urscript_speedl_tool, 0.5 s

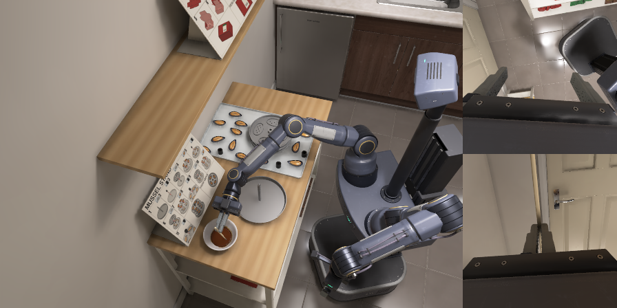R -175 1310 583, -35 21 -91, 93 0 -36, 5. L 228 1322 380, -7 100 5, 57 0 82, 110. Base. Camera 1503, -8 81 58, 100 10 0

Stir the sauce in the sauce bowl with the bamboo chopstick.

speedl(in_tool([0.002, -0.090, -0.015, 0.00, 0.00, 0.00]), a=5) # right
rq_move(255) # right
speedl(in_tool([0.001, 0.001, 0.000, 0.00, 0.00, 0.00]), a=5) # left
rq_move(0) # left
set_base([0.000, 0.000, 0.000])
